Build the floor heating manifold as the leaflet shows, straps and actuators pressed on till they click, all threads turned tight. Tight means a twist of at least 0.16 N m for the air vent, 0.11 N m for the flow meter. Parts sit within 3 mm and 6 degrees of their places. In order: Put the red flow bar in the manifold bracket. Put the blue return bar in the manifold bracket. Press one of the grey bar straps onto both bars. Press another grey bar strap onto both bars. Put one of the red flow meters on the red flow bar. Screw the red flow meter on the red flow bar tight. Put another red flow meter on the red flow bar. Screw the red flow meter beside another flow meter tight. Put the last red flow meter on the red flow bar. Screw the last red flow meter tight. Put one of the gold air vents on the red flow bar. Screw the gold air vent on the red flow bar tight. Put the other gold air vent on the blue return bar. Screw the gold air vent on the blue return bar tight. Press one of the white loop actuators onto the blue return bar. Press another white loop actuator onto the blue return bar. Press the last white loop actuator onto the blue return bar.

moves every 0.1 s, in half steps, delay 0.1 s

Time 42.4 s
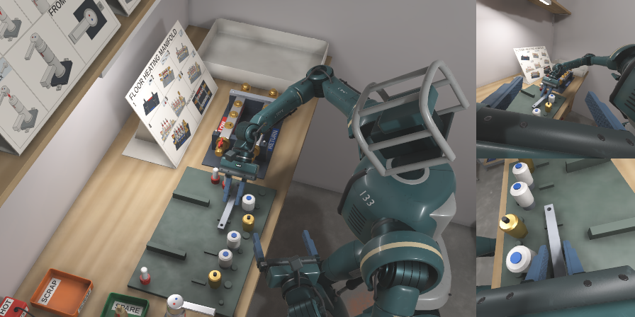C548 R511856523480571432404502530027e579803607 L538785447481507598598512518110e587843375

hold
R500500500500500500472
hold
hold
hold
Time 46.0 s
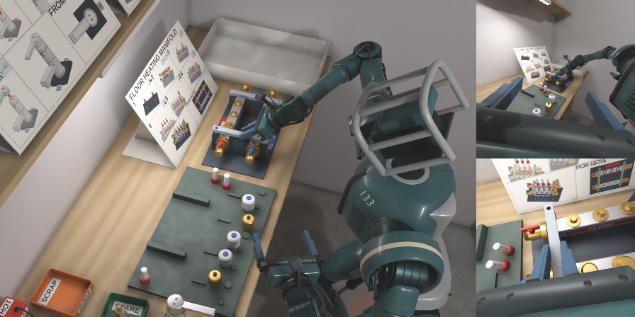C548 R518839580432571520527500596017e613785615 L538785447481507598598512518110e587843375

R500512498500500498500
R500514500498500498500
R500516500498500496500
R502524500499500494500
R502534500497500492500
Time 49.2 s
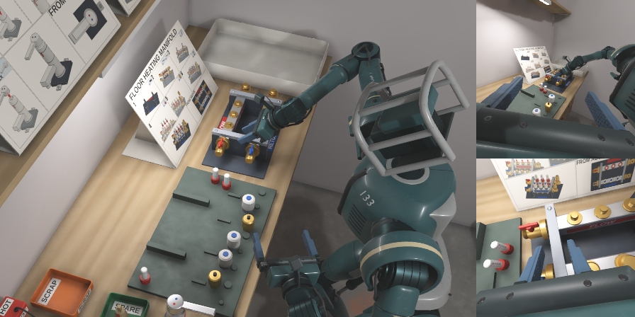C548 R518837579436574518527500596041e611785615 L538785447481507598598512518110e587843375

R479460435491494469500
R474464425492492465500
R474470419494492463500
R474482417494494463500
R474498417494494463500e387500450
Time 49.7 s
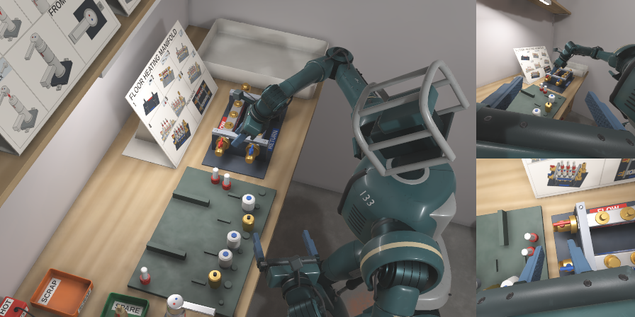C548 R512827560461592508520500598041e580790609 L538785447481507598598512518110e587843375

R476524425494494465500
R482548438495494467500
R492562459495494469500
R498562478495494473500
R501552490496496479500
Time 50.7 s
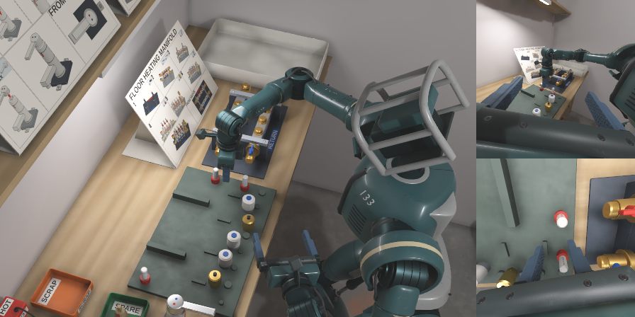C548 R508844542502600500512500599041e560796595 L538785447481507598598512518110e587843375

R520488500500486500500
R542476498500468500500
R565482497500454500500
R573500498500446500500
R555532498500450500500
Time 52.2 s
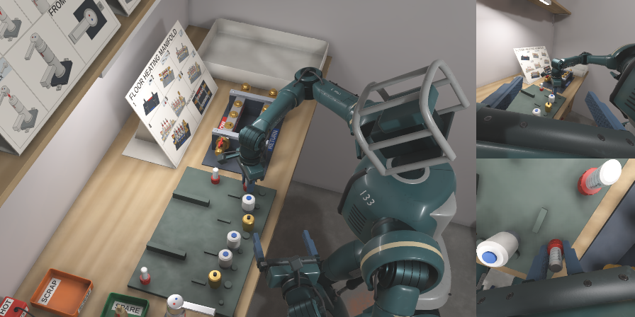C548 R524858542501600500462500592025e569801601 L538785447481507598598512518110e587843375

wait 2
R500472502500492500500
R500444504500480500500
R499422514500464500500
R497414530500448498500
R495416552500442498500
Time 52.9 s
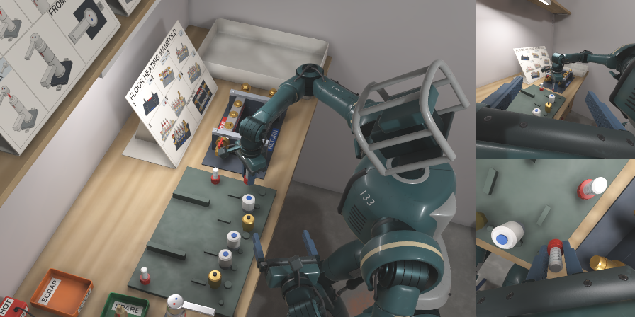C548 R524845544501600500443500582025e570795603 L538785447481507598598512518110e587843375

R491428569500440500500
R489444583500440500500
R490460593500440500500
R490474599500438500500
R489484601500438500500
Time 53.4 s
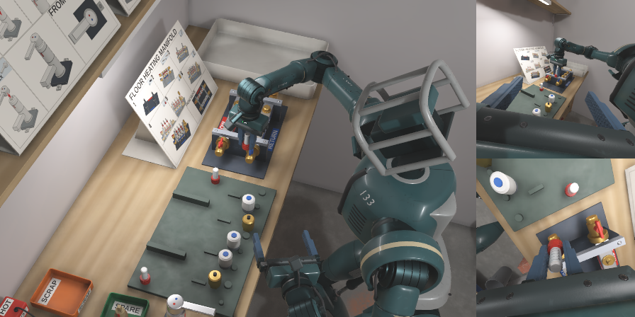C548 R522829566501600499408501539025e582789610 L538785447481507598598512518110e587843375

R487492603502440500500
R489498603502440500500
R489504603500438500500
R489508603500438500500
R489512601502440500500
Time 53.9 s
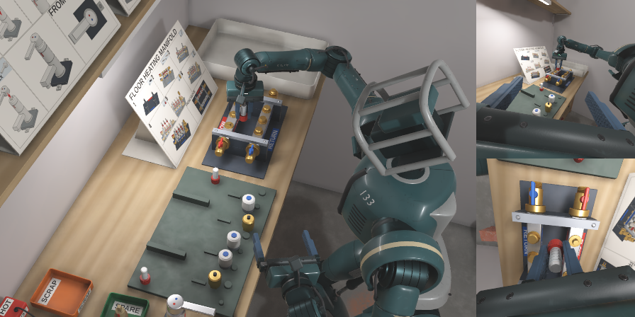C548 R519828594501600499402501482025e590788612 L538785447481507598598512518110e587843375

R488514595502442500500
R489514585502448500500
R490516573502454500500
R494520554500462500500
R497524532500472500500
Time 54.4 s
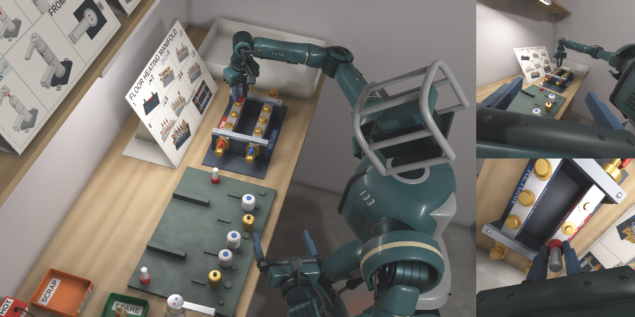C548 R516832618502600499421501438025e589788612 L538785447481507598598512518110e587843375

R499516514
R500506504502496500500
hold
hold
R498508498
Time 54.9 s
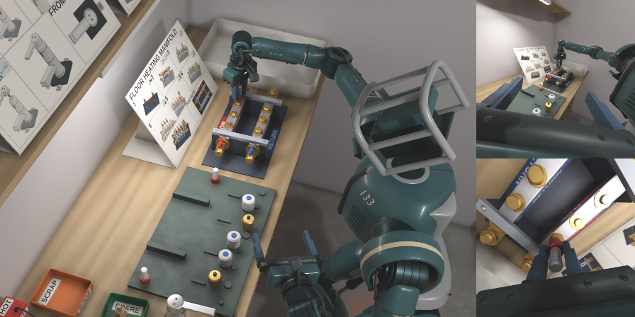C548 R516835621502600500428501431025e589789612 L538785447481507598598512518110e587843375

R498516498498498502500
R498518498
R500516500
R500512500
R500508500e498494502
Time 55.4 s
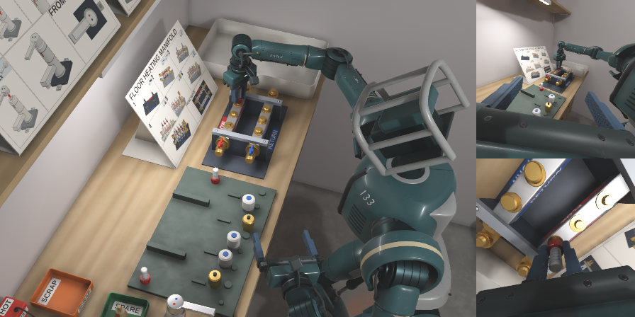C548 R516839620501600499428500430025e590790612 L538785447481507598598512518110e587843375

R500506500
hold
hold
R500500500
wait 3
R500502500500544500505
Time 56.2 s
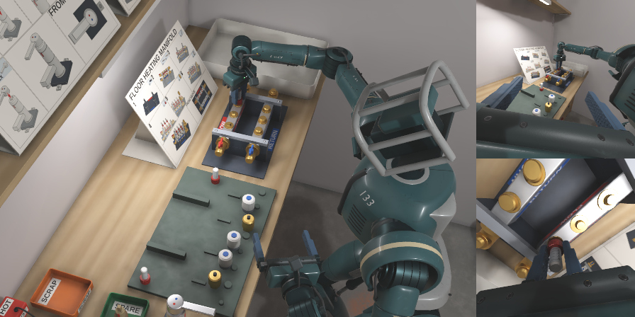C548 R516839620501600499428500430025e590789613 L538785447481507598598512518110e587843375

R498502500500590500500
R498504500500606500500
R498504500500606500500
R498504500500606500500
R498504500500608500500
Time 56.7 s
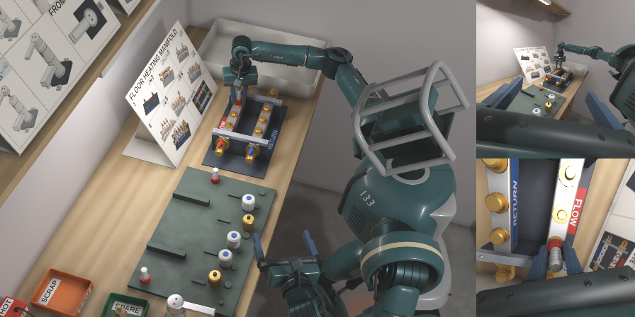C548 R516839620501600499400501507026e590789612 L538785447481507598598512518110e587843375

R498504500500606500500
R498504500500606500500
R498504500498608500500
R498504500498606500500
R498504500500606500500e502496500
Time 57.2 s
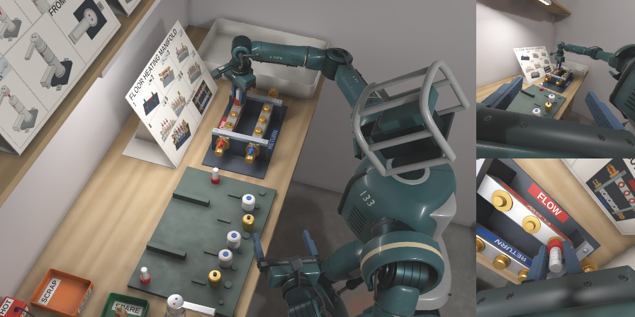C548 R516839620501600499453501588026e590790612 L538785447481507598598512518110e587843375

R498504500500606500500
R498504500498606500500
R498504500498606500500
R500504500500608500500
R500504500500606500500
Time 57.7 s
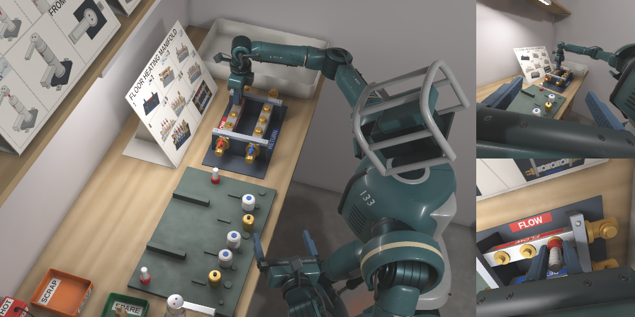C548 R516839621501600499550500587026e590790612 L538785447481507598598512518110e587843375

R500504500498606500500
R500504500498606500500
R500504500498608500500
R500504500500608500500e500492502
R500504500500606500500
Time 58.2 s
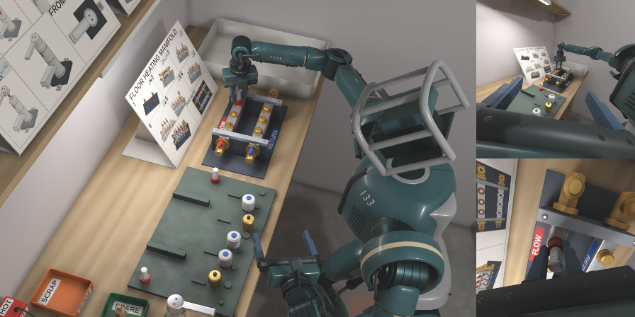C548 R516839621501600499600499503026e590789612 L538785447481507598598512518110e587843375

R500504500500606500500
R500504500500606500500
R500504500500606500500
R500504500500606500500
R500504500500592500500
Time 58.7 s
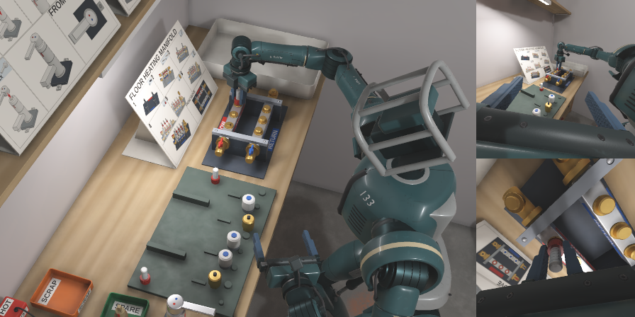C548 R516839620501600499556499417026e590790612 L538785447481507598598512518110e587843375

R500502500500516500500
R500502500500434500510
R500502500500398500509
R500502500500392500500
R498500500500392500500
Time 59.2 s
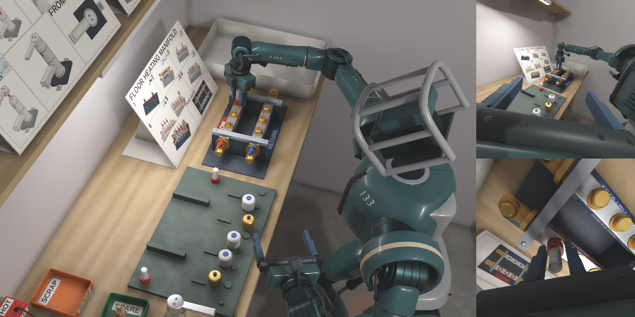C548 R516840620501600499576498435035e590790612 L538785447481507598598512518110e587843375

R500500500500390500500
R500500500500390500500
R500498500500390502500
R500498500500392502500
R500500500500392500500
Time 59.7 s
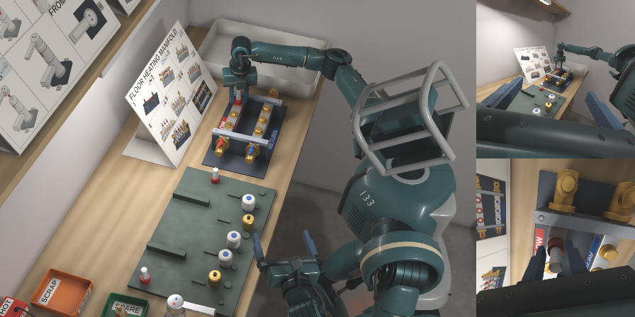C548 R516839620501600499595500533035e590790612 L538785447481507598598512518110e587843375

R500500500500390500500e498490502
R500500500500390500500
R500498502500392500500
R500502500500390500500
R500502500500392500500
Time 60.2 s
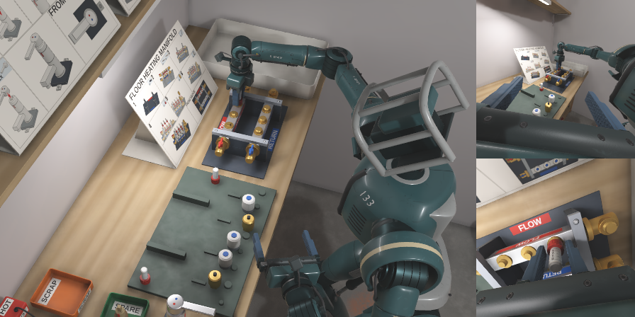C548 R516839620501600499520501598035e590789612 L538785447481507598598512518110e587843375

R500500500500392502500
R500498500500390502500
R500498500500390500500
R500500500500390500500
R500502500500392500500
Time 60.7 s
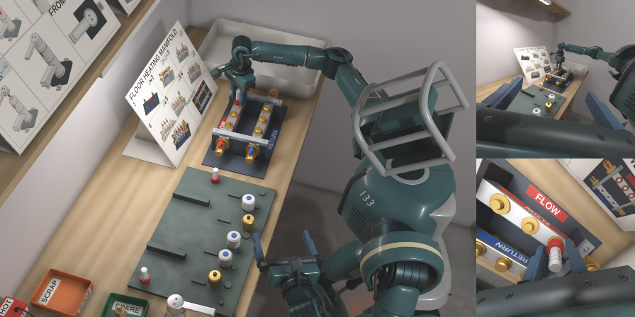C548 R516839620501600499426502567035e590789612 L538785447481507598598512518110e587843375

R500500500500392500500
R498500500500392500500
R500500500500390500500
R500500500500406500465
R500500500500482500500
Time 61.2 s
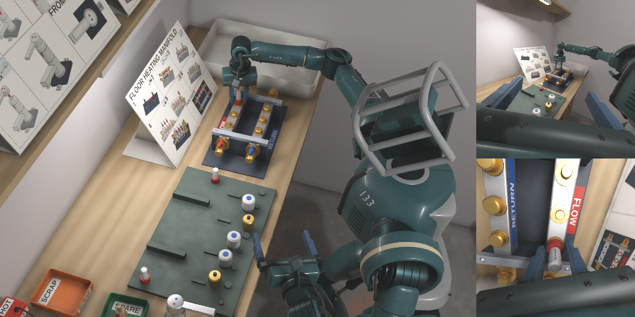C548 R516839620501600499404501472034e589790612 L538785447481507598598512518110e587843375

R500500500500564500490
R500500500500602500500e504496500
R500500500500610500500
R500500500500610500500
R500500500500610500500
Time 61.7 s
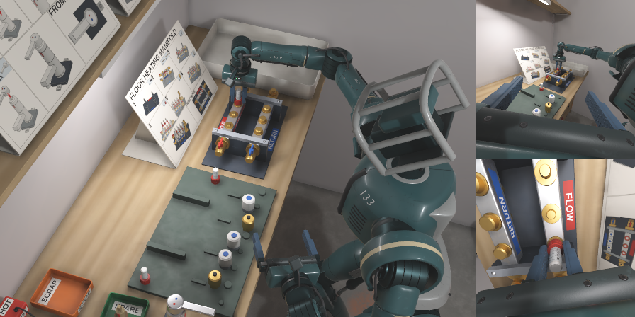C548 R516839620501600499407501537026e590789612 L538785447481507598598512518110e587843375

R500500500500610500500
R500500500500610500500
R498500500500608500500
R498500500500610500500
R500500500500610500500e498494502
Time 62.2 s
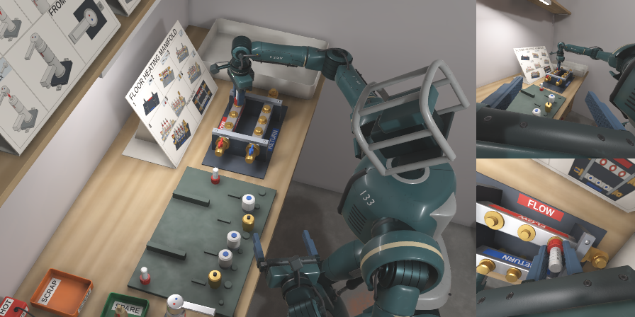C548 R516840620501600499484501599026e590790612 L538785447481507598598512518110e587843375

R500500500500610500500
R500500500500610500500
R500500500500608500500
R500500500498610500500
R500500500498610500500
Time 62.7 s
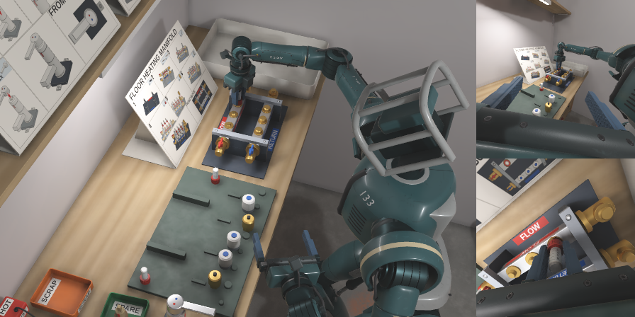C548 R516840620501600499577500564026e590790612 L538785447481507598598512518110e587843375

R500500500500610500500
R500500500500608500500
R500500500500610500500
R500500500500610500500
R500500500500608500500e502496500
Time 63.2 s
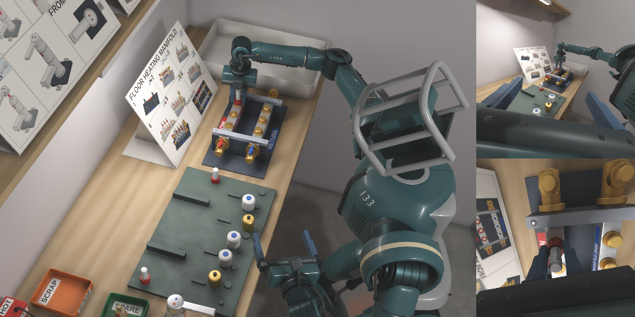C548 R516840620501600499594499465026e590790612 L538785447481507598598512518110e587843375

R500500500500608500500
R500500500498610500500
R500500500500602500500
R500500500500564500500
hold
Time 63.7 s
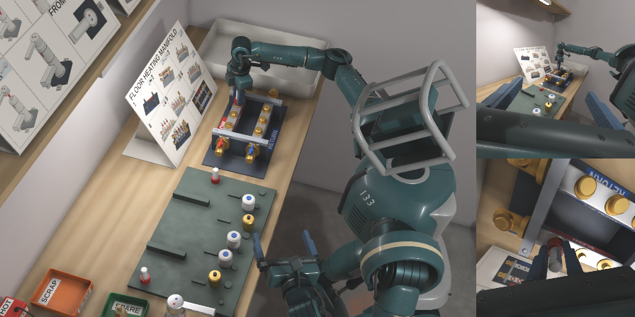C548 R516840620501600499525499403026e590790612 L538785447481507598598512518110e587843375

R500500500500504500500
hold
hold
R500500500500456500510
R500500500500414500509
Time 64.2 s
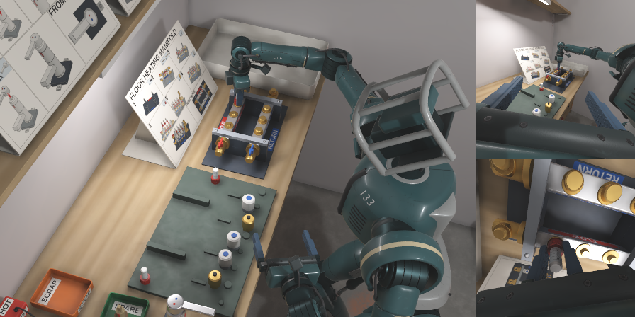C548 R516840620501600499525499403026e590790612 L538785447481507598598512518110e587843375

R500500500500400500500
R500500500500400500500
R500500500500400500500
R500500500500400500500
R500498500500398500500e500490502
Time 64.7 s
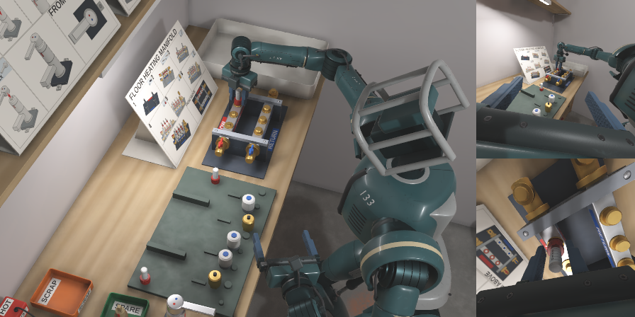C548 R516840620501600499593499463035e590790612 L538785447481507598598512518110e587843375

R500498500500398500500
R500498500500400500500
R500502500500400500500
R500502500500400500500
R500500500500398502500
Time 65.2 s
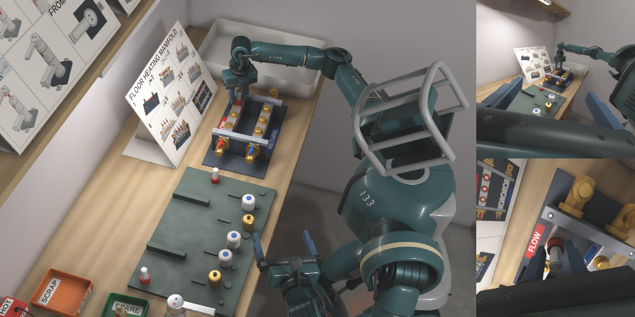C548 R516840620501600499584500555035e589789612 L538785447481507598598512518110e587843375

R500500500500398502500
R500500500500400500500
R500500500500400500500
R500500500500400500500
R500500500500400500500
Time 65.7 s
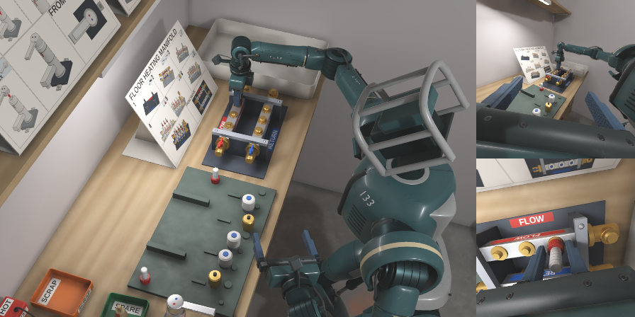C548 R516840620501600499503501600035e590790612 L538785447481507598598512518110e587843375

R500500500500400500500
R500500500500398500500
R500500500500398500500
R500500500500400500500
R500500500500400500500
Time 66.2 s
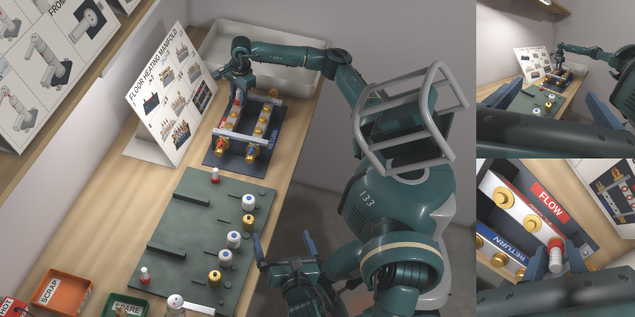C548 R516840620501600499420502560035e589790612 L538785447481507598598512518110e587843375

R500500500500398500500e504494500
R500500500500400500500
R500500502500400500500
R500500500500414500465
R500500500500488500500
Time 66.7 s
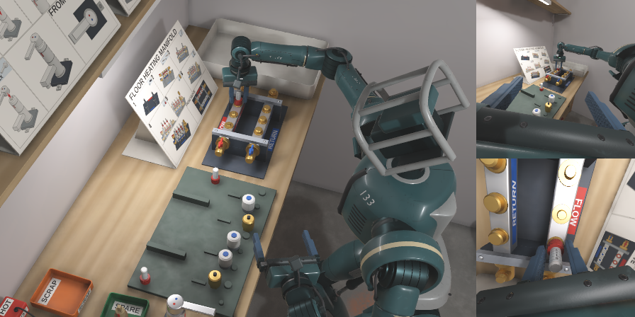C548 R516840621501600499405501470035e590789612 L538785447481507598598512518110e587843375

R500500500500566500487
R500500500500604500500
R500500500500610500500
R500500500500608500500
R500500500500608500500
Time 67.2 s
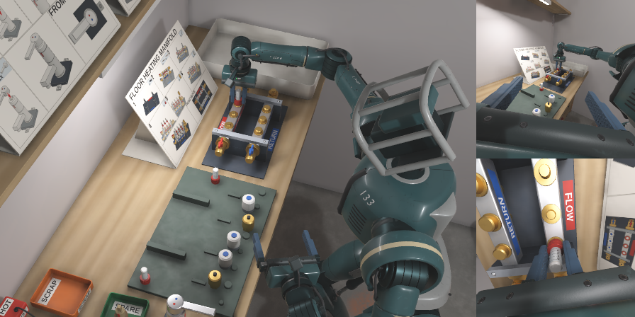C548 R516840620501600499407501537026e589790612 L538785447481507598598512518110e587843375

R500500500500610500500
R500500500500610500500e502492502
R500500500500610500500
R500500500500608500500
R500500500500608500500
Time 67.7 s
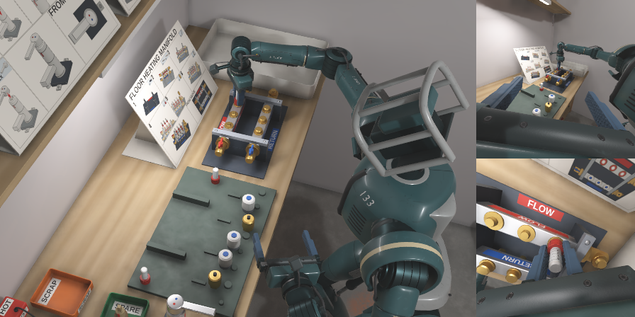C548 R516840620501600499484501599026e590789612 L538785447481507598598512518110e587843374

R500500500500608500500
R500500500500610500500
R500500500500610500500
R500500500500608500500
R500500500500610500500
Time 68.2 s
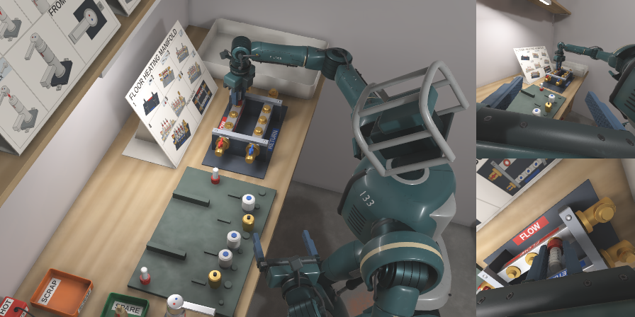C548 R516840620501600499577500564026e590790612 L538785447481507598598512518110e587843374

R500500500500610500500
R500500500500610500500
R500500500500608500500
R500500500500610500500
R500500500500610500500e502496500
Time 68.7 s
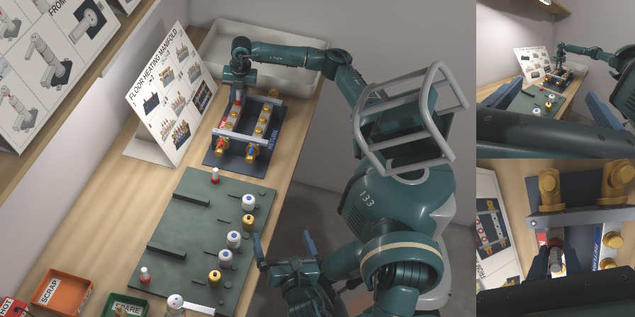C548 R516840621501600499597499476026e590790612 L538785447481507598598512518110e587843374

R500500500500608500500
R500500500498610500500
R500500500498602500500
R500500500500564500500
hold
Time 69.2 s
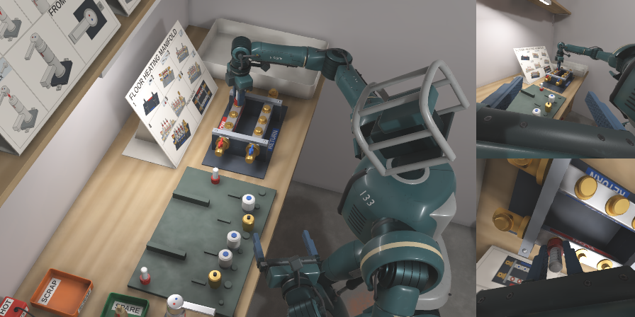C548 R516840620501600499526499403026e590790612 L538785447481507598598512518110e587843375

hold
hold
R500500500500456500510
R500500500500410500509
R500500500500394500500
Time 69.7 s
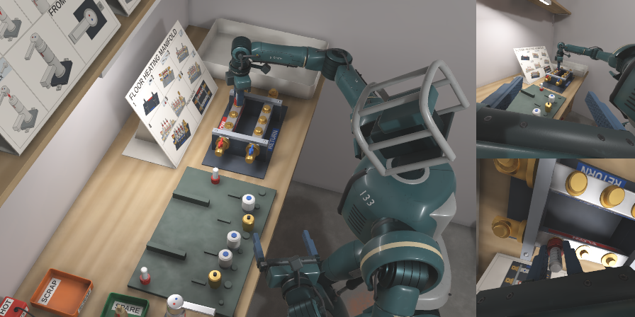C548 R516840621501600499544499410031e590790612 L538785447481507598598512518110e587843375

R500500500500394500500
R500500500500394500500
R500500500500394500500e502496500
R500500500500394500500
R500500500500392500500
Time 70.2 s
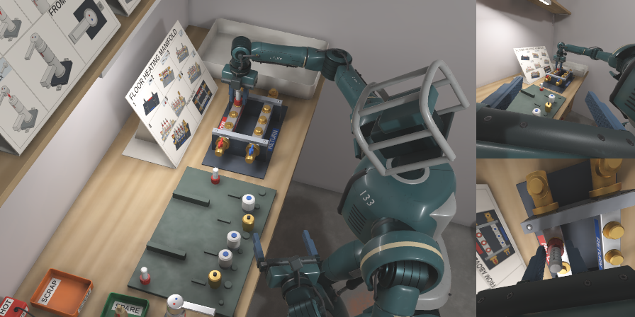C548 R516840620501600499599499489035e590790612 L538785447481507598598512518110e587843375

R500500500500392500500
R500500500500394500500
R500500500500394500500
R500500500500394500500
R500500500500394502500
